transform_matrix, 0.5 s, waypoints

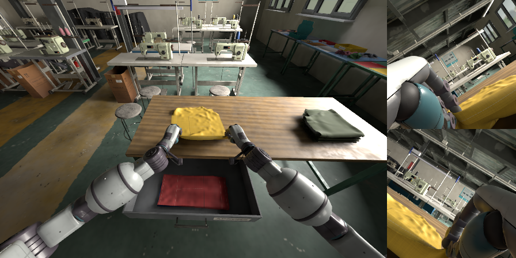R 702 -205 905, 65 12 -75, 74 13 66, 0, tips 18 52 152, 30 60 154, 3 60 154. L 702 91 907, 65 -14 -74, -73 14 -67, 0, tips 18 -53 150, 32 -64 153, 5 -69 155. Base. Head 0 45. Camera 183 0 1471, 71 0 -71, 0 -100 0
right matrix: -0.178 0.741 0.647 0.702 0.984 0.133 0.118 -0.205 0.002 0.658 -0.753 0.905; gripper: 0.000; thumb: 0.018 0.052 0.152; index: 0.030 0.060 0.154; middle: 0.003 0.060 0.154
left matrix: -0.198 -0.730 0.654 0.702 -0.980 0.143 -0.137 0.091 0.007 -0.668 -0.744 0.907; gripper: 0.000; thumb: 0.018 -0.053 0.150; index: 0.032 -0.064 0.153; middle: 0.005 -0.069 0.155
base: 0.000 0.000 0.000
head: 0.000 0.786

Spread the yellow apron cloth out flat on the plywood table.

right matrix: -0.177 0.735 0.655 0.686 0.984 0.132 0.118 -0.204 0.000 0.666 -0.746 0.888; thumb: 0.027 0.087 0.135; index: 0.028 0.038 0.142; middle: 0.007 0.048 0.147
left matrix: -0.193 -0.729 0.657 0.687 -0.981 0.142 -0.132 0.092 0.003 -0.670 -0.742 0.891; thumb: 0.026 -0.081 0.137; index: 0.029 -0.045 0.143; middle: 0.006 -0.056 0.148
